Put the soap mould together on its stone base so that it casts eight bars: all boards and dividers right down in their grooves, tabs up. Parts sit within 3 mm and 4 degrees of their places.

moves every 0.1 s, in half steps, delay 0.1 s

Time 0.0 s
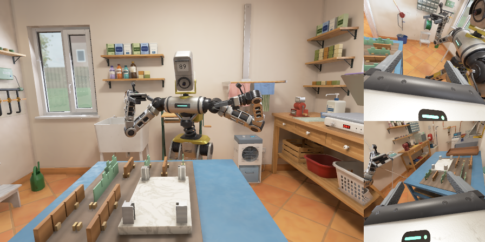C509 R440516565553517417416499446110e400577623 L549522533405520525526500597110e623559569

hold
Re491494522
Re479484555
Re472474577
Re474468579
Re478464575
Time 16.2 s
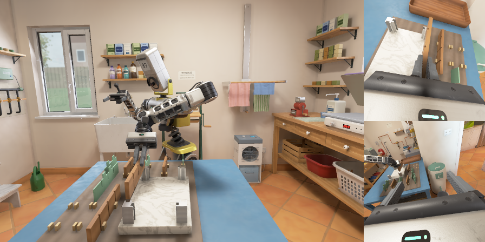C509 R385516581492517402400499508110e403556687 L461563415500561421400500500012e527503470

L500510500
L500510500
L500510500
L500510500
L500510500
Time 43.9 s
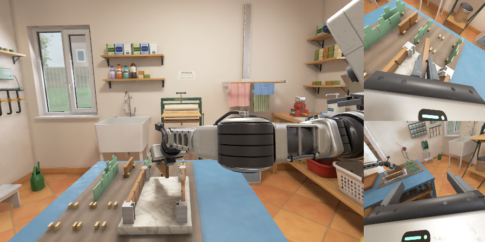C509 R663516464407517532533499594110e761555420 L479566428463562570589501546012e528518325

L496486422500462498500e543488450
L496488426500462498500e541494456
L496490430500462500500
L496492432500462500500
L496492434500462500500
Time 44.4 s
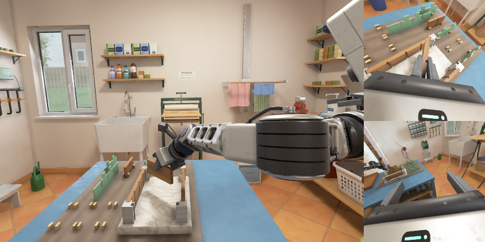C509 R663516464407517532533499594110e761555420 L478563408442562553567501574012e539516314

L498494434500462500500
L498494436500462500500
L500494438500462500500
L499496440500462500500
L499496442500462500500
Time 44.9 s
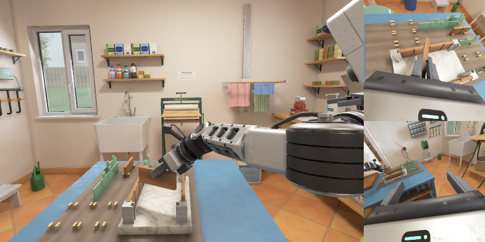C509 R663516464407517532533499594110e761555420 L478561390427561529537500593012e545518308

L499498444500462500500
L499500444500462500500
L499506444500462500500
L501512450500466500500
L502514470500480500500
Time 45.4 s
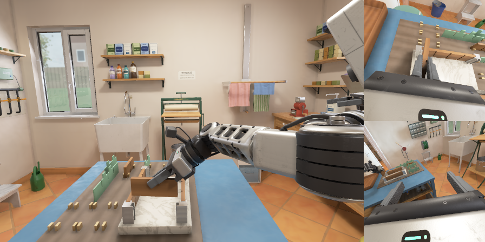C509 R663516464407517532533499594110e761555420 L478562375421561503504500600012e547518307

L501512490
hold
L500502502
hold
hold
L500500500
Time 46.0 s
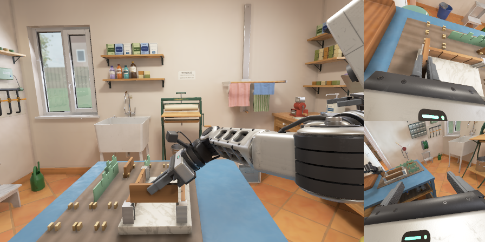C509 R663516464407517532533499594110e761555420 L478564374421561501501500600012e546518307

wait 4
L500500502
hold
hold
hold
L502500500498498498500
L502504500
L502508500
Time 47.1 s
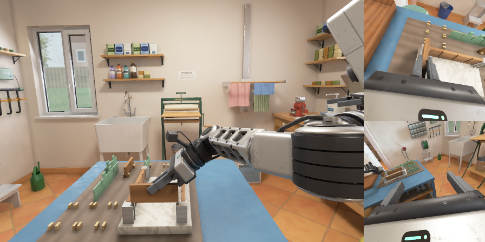C509 R663516464407517532533499594110e761555420 L478564375421562500500501600012e546518308

L502510498500500498500
L500510500
L500510500
L500510500
L500510500
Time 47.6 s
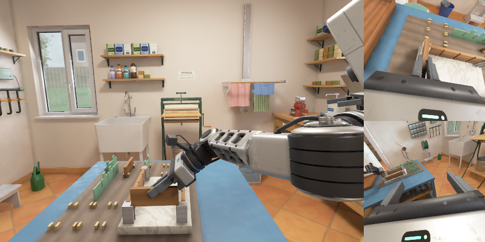C509 R663516464407517532533499594110e761555420 L478567374422562500500501600012e545519308

L500510500
L500510500
L500512500
L500512500
L500510500
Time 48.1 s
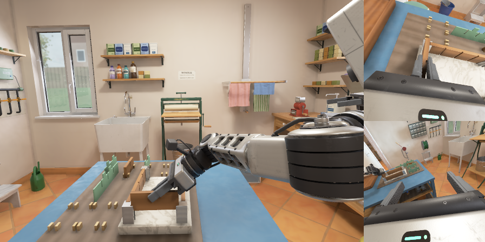C509 R663516464407517532533499594110e761555420 L478570374422562500500501600012e545519309

L500510500
L500510500
L500510500
L500510500
L500510500
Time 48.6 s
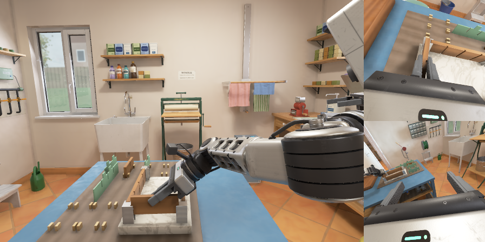C509 R663516464407517532533499594110e761555420 L478573374422562500500501600012e544519309

L500510500
L500510500
L500512500
L500510500
L502510500
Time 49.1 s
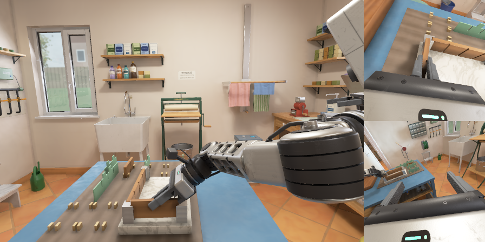C509 R663516464407517532533499594110e761555420 L478576374422562500500501600012e543520309

L502510500
L500512500
L500512500
L500508500
hold
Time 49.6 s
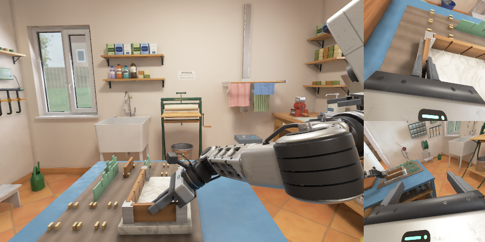C509 R663516464407517532533499594110e761555420 L478579374422562500500501600012e542520310

hold
L500500500500500500523
hold
hold
hold
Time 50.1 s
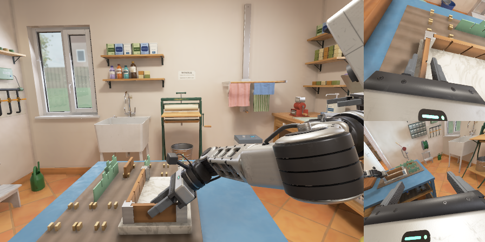C509 R663516464407517532533499594110e761555420 L478579374422562500500501600035e542520310

L500486500
L500464500
L505444514e502498500
L510436539500504502500e487504509
L514436563500506502500
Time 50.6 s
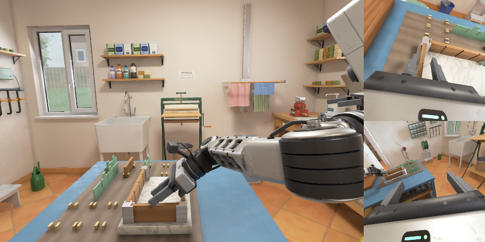C509 R663516464407517532533499594110e761555420 L479568378421562501501500600035e542520310

L518440575500508502500
L519444581500508504500
L519446583500508504500
L521448585500508504500
L521448585502508504500
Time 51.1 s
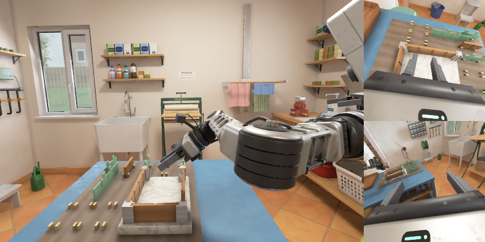C509 R663516464407517532533499594110e761555420 L484553400420560506509501600035e528522324

L519450583502508502500
L518454577500508502500
L516460567500506504500
L515468555502504504500
L510478537502504502500
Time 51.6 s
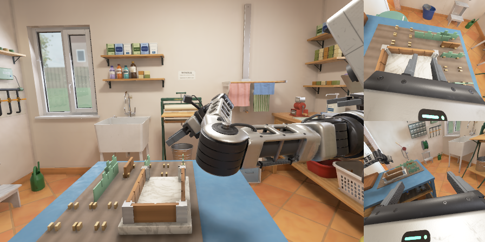C509 R663516464407517532533499594110e761555420 L489541419419558512515500599035e517525344

hold
L500498502
hold
hold
B500500496
B500500485
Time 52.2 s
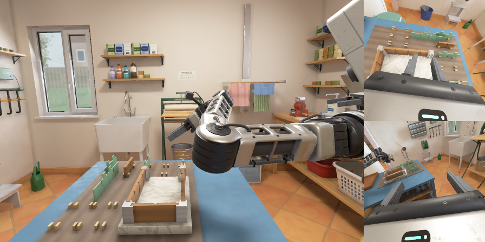C509 R663516464407517533533499594110e761555420 L490540421419557513516500599035e516526347

B500500468
R502500500 L502500504 B500500453
B500500441
R502500500 L502500502 B500500434
B500500432
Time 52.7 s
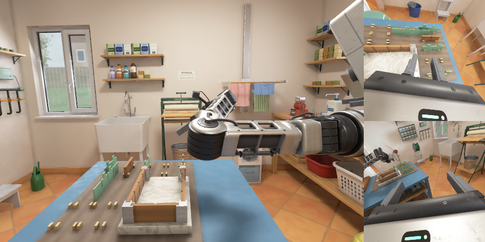C509 R680516459414517549550499587110e767556398 L501540449423558527533500594035e514526371

B500500434
L500500500 B500500440
B500500451
B500500466
R498500500 L498500498 B500500483
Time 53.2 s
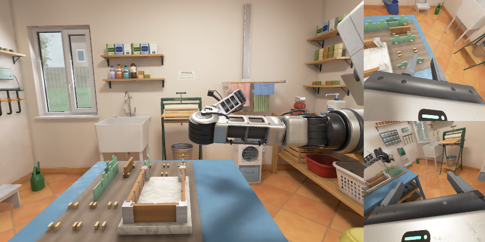C509 R697516450426517565566499575110e770556373 L520540476430557542552500586035e516526397

B503500495
R498500502 L498500498 B510500501
B519500501
B529500500
B538500499
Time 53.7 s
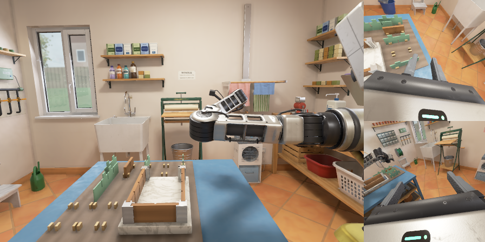C509 R698516457427517566567499575110e771555379 L521540484430557543552500585035e517526405

B547500499
B554500500
B559500500
B563500500
B566500499
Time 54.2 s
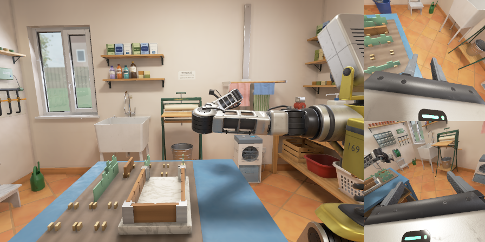C509 R701516486427517566567499575110e775555408 L525540513430557543553500585035e521526434

B569500499
B569500500
B568500500
B566500500
B562500500
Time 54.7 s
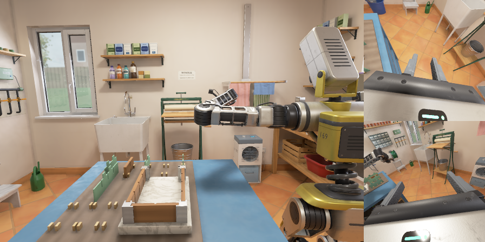C509 R706516523427517566567499574110e779555445 L530540550430557543553500585035e525526471

B557500500
B551500499
B543500499
B535500500
B526500500
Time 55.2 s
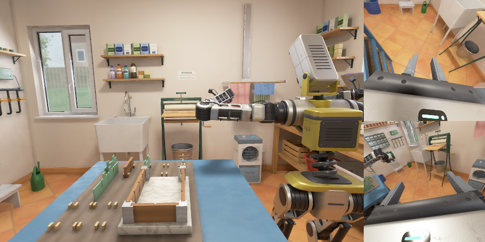C509 R709516549427517566567500574110e782555470 L533540577430558543553500585035e528526497

B517500500
B508500500
B505500505
B510500513
B520500524
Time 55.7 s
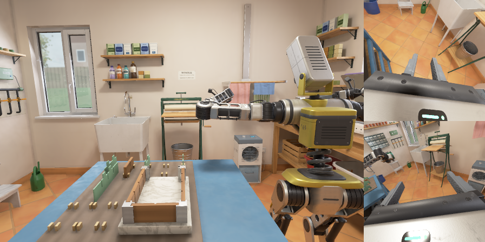C509 R709516555426517565566499575110e783555479 L532540580430557542551500586035e529526501

L498502502 B530501535
R498502504 B539502544
B546502552
B552502560
L500502500 B558503567
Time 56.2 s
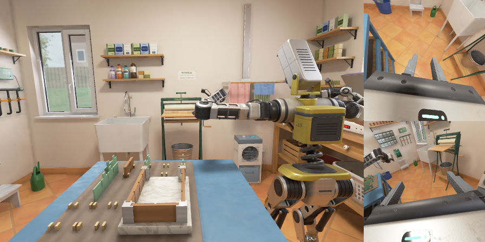C509 R695516585416517551552499586110e781555522 L516540578424557529536500593035e527526500

B562504572
B565505576
L498500500 B567505579
B569505580
B569505580
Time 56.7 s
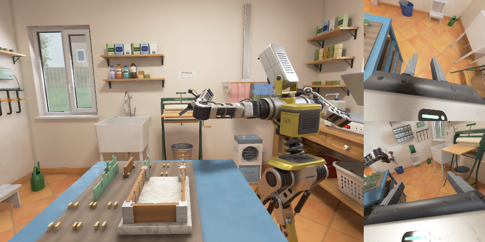C509 R661516627405517525525499597110e762555591 L492540569418557506508500600035e525526497

B567505579
B564505576
B560504571
B556504565
B550503559
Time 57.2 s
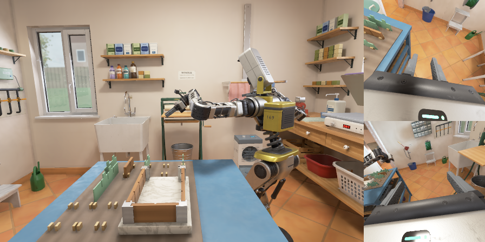C509 R619516656401517498497500600110e726555649 L472540555420557484480500598035e523526494

B544502551
B536501542
B528501532
L500500500 B519501522
L500500500 B510500512
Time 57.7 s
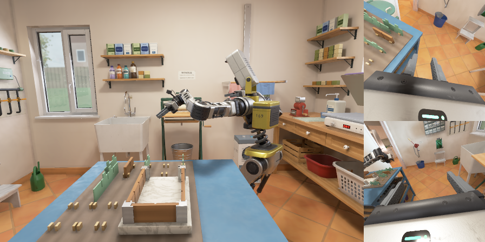C509 R593516667403517483483499599110e700555676 L463540545423558472466500594035e523526492

R504498500 L502500502
L502498502
hold
hold
hold
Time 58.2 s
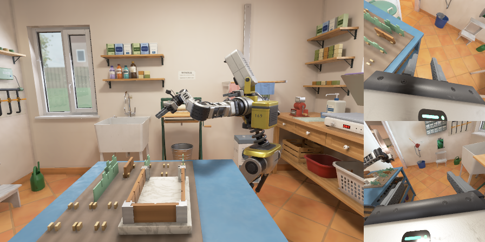C509 R593516667403517483482499598110e699555677 L462540545423557472465500594035e522526493

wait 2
B502500505
B507500514
B513500526
L498502500 B518501536
B523501545
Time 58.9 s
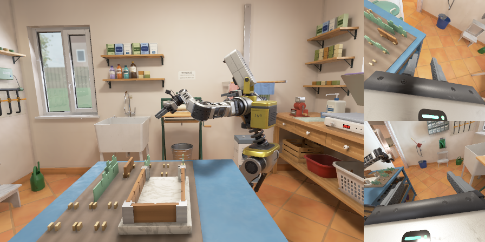C509 R585516668404517478477499597110e689555685 L462540539425557468460500592035e525526489

R498500498 L500500496 B527501553
B531502561
R498500500 B534502567
B536502573
B538503577
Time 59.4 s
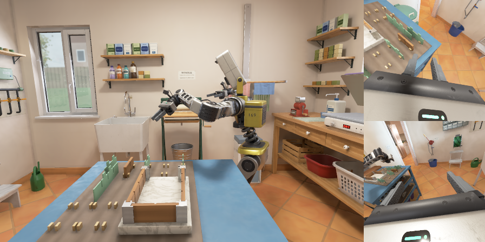C509 R553516668411517457456499590110e649555709 L462540514434557452441500581035e535526480

B539503579
L500502498 B540503580
B540503580
R500500500 B539503578
B537503574
